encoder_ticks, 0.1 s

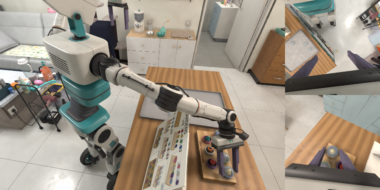R joints 90 92 -122 58 -107 68 106, 167 -842 56, -34 -42 -85, -78 63 0, 59. L joints 143 16 -114 73 140 -101 51, 432 89 468, 0 0 -100, 0 100 0, 128. Torso joints 391. Base. Camera -345 -760 781, 60 50 -63, 64 -77 0
3069,3097,659,2708,833,2817,3248,59,3678,2225,756,2873,3639,898,2628,128,391,0,0,2048

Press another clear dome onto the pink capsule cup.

3075,3105,670,2715,823,2828,3245,59,3678,2226,756,2875,3638,899,2628,128,391,0,0,2048
